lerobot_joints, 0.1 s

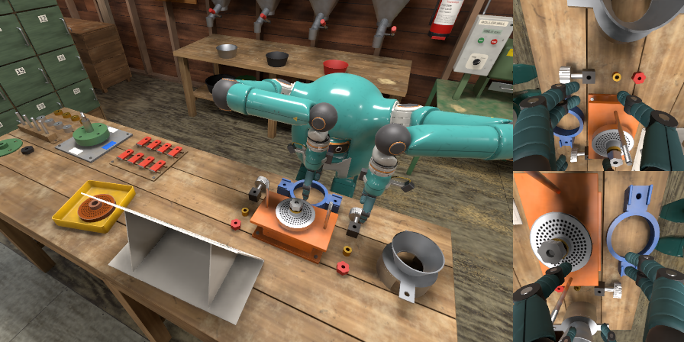R joints 135 43 -77 102 111 -91 -94, 423 16 155, 0 -1 -100, -100 -5 0, 77, tips 0 -48 145, 12 46 147, -12 47 147. L joints 133 77 -84 115 -68 90 67, 445 184 152, 0 0 -100, 100 0 0, 54, tips 0 36 145, 12 -35 147, -12 -35 147. Torso joints 371. Base. Camera 1025 134 726, -68 -34 -66, -44 90 -1
{"right_j1.pos": 134.5, "right_j2.pos": 43.2, "right_j3.pos": -77.3, "right_j4.pos": 101.8, "right_j5.pos": 111.3, "right_j6.pos": -91.3, "right_j7.pos": -94.4, "right_grip.pos": 61, "right_thumb_x.pos": 0.0, "right_thumb_y.pos": -47.9, "right_thumb_z.pos": 145.3, "right_index_x.pos": 11.5, "right_index_y.pos": 46.1, "right_index_z.pos": 146.7, "right_middle_x.pos": -11.5, "right_middle_y.pos": 46.7, "right_middle_z.pos": 146.7, "left_j1.pos": 132.6, "left_j2.pos": 76.9, "left_j3.pos": -83.8, "left_j4.pos": 115.4, "left_j5.pos": -67.5, "left_j6.pos": 90.4, "left_j7.pos": 66.7, "left_grip.pos": 43, "left_thumb_x.pos": 0.0, "left_thumb_y.pos": 36.0, "left_thumb_z.pos": 145.2, "left_index_x.pos": 11.5, "left_index_y.pos": -34.9, "left_index_z.pos": 146.7, "left_middle_x.pos": -11.5, "left_middle_y.pos": -34.7, "left_middle_z.pos": 146.8, "t1.pos": 371.0, "forward.pos": 0.0, "left.pos": 0.0, "turn_left.pos": 0.0}

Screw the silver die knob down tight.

{"right_j1.pos": 133.4, "right_j2.pos": 43.1, "right_j3.pos": -76.5, "right_j4.pos": 97.0, "right_j5.pos": 110.3, "right_j6.pos": -93.4, "right_j7.pos": -106.1, "right_grip.pos": 50, "right_thumb_x.pos": 0.0, "right_thumb_y.pos": -44.1, "right_thumb_z.pos": 145.3, "right_index_x.pos": 11.5, "right_index_y.pos": 33.9, "right_index_z.pos": 146.7, "right_middle_x.pos": -11.5, "right_middle_y.pos": 34.7, "right_middle_z.pos": 146.8, "left_j1.pos": 132.5, "left_j2.pos": 76.8, "left_j3.pos": -83.9, "left_j4.pos": 115.3, "left_j5.pos": -67.6, "left_j6.pos": 90.3, "left_j7.pos": 66.7, "left_grip.pos": 43, "left_thumb_x.pos": 0.0, "left_thumb_y.pos": 36.2, "left_thumb_z.pos": 145.2, "left_index_x.pos": 11.5, "left_index_y.pos": -35.2, "left_index_z.pos": 146.7, "left_middle_x.pos": -11.5, "left_middle_y.pos": -34.6, "left_middle_z.pos": 146.8, "t1.pos": 371.6, "forward.pos": -0.3, "left.pos": 0.3, "turn_left.pos": 0.0}
